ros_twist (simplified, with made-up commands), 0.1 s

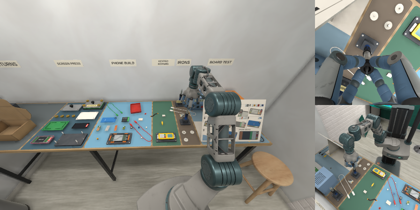R 514 -288 1003, 0 0 -100, 54 84 0, 19, tips 0 -19 156, 18 0 156, 0 19 157, -20 0 156. Camera 21 134 1499, 73 -26 -63, -33 -94 0

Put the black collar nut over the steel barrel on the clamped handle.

twist: {linear: {x: 0.001, y: 0.000, z: -0.023}, angular: {x: 0.00, y: 0.00, z: 0.00}}
gripper: {position: 0.004}
thumb: {thumb_x: 0.000, thumb_y: 0.000, thumb_z: 0.000}
index: {index_x: 0.000, index_y: 0.000, index_z: 0.000}
middle: {middle_x: 0.000, middle_y: 0.000, middle_z: 0.000}
ring: {ring_x: 0.000, ring_y: 0.000, ring_z: 0.000}
